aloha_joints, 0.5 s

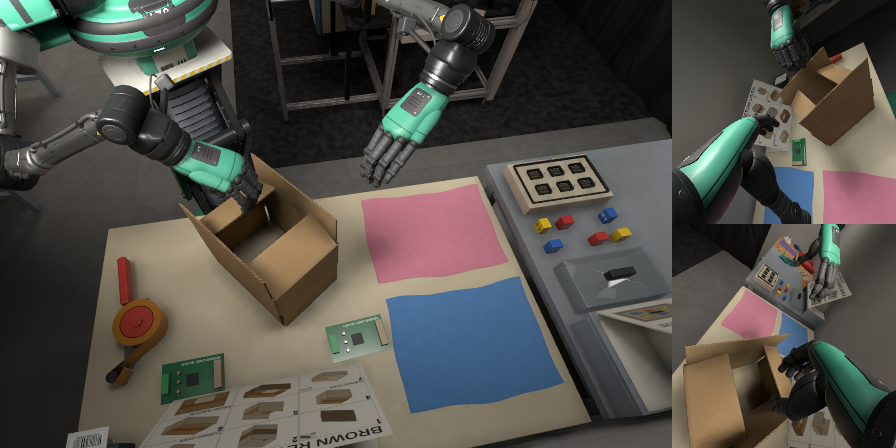R joints 50 36 -41 108 62 -81 0, 478 -75 1151, 1 -1 -100, 63 77 0, 36, tips 15 21 125, 21 72 126, 4 72 125, -12 73 122, -28 74 109. L joints 84 25 -59 38 -82 90 105, 613 191 1194, 6 1 -100, -5 100 1, 96, tips 15 25 116, 21 -119 116, 4 -119 118, -12 -120 114, -28 -115 94. Torso joints 423. Base. Camera 906 -169 1711, -41 31 -86, 60 80 0
[1.464, 0.429, -1.028, 0.670, -1.423, 1.574, 1.829, 1.00, 0.015, 0.025, 0.116, 0.021, -0.119, 0.116, 0.004, -0.119, 0.118, -0.012, -0.120, 0.114, -0.028, -0.115, 0.094, 0.865, 0.626, -0.710, 1.883, 1.087, -1.416, -0.004, 0.37, 0.015, 0.021, 0.125, 0.021, 0.072, 0.126, 0.004, 0.072, 0.125, -0.012, 0.073, 0.122, -0.028, 0.074, 0.109, 0.423, 0.000, 0.000, 0.000]

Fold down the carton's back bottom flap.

[1.465, 0.428, -1.028, 0.669, -1.423, 1.575, 1.829, 1.00, 0.015, 0.025, 0.116, 0.021, -0.118, 0.117, 0.004, -0.119, 0.118, -0.012, -0.120, 0.114, -0.028, -0.116, 0.094, 0.946, 0.583, -0.687, 1.602, 1.337, -1.455, -0.515, 0.37, 0.015, 0.022, 0.124, 0.021, 0.072, 0.126, 0.004, 0.072, 0.125, -0.012, 0.072, 0.122, -0.028, 0.074, 0.109, 0.423, 0.000, 0.000, 0.000]
